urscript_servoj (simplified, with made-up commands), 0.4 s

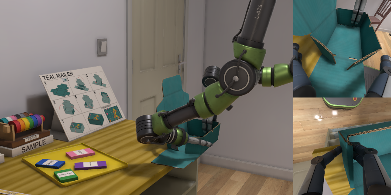R joints -17 -3 90 -28 -89 -78, 435 -141 33, 2 21 -98, -12 97 20, 4, tips 0 -6 144, 12 14 145, -12 15 144. L joints 13 6 56 53 -111 -25, 428 86 46, 27 -86 -43, -95 -30 -1, 126, tips 0 101 128, 12 -100 130, -12 -100 130. Torso joints 801. Base. Camera -248 1217 478, 59 -78 -20, -80 -60 1
right: servoj([-0.2900, -0.0595, 1.5638, -0.4927, -1.5535, -1.3575])
right: rq_move(247)
right: set_thumb([0.000, -0.006, 0.144])
right: set_index([0.012, 0.014, 0.145])
right: set_middle([-0.012, 0.015, 0.144])
left: servoj([0.2184, 0.1030, 0.9850, 0.9231, -1.9386, -0.4368])
left: rq_move(0)
left: set_thumb([0.000, 0.101, 0.128])
left: set_index([0.012, -0.100, 0.130])
left: set_middle([-0.012, -0.100, 0.130])
set_torso([0.801])
set_base([0.000, 0.000, 0.0000])

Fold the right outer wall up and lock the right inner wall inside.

right: servoj([-0.2891, -0.0617, 1.5672, -0.4905, -1.5533, -1.3586])
right: rq_move(255)
right: set_thumb([0.000, 0.008, 0.136])
right: set_index([0.012, 0.003, 0.141])
right: set_middle([-0.012, -0.003, 0.136])
left: servoj([0.1457, 0.1827, 0.8572, 0.8979, -1.9293, -0.4918])
left: set_thumb([0.000, 0.092, 0.134])
left: set_index([0.012, -0.091, 0.135])
left: set_middle([-0.012, -0.091, 0.135])
set_base([0.000, 0.000, 0.0001])
